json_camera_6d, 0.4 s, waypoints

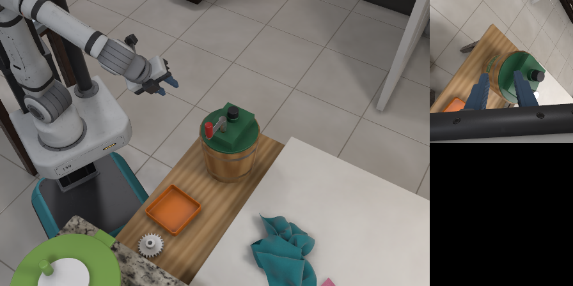R -130 -154 1330, 46 22 86, 84 -43 -34, 34. Camera 1306, -2 -60 -80
{"arm": {"position": [-0.130, -0.154, 1.330], "rotation": [-0.299, -0.875, 0.381, 0.837, -0.433, -0.336], "gripper": 0.034}}

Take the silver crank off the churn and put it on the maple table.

{"arm": {"position": [-0.074, -0.146, 1.342], "rotation": [-0.540, -0.285, 0.792, 0.666, -0.720, 0.195], "gripper": 0.034}}
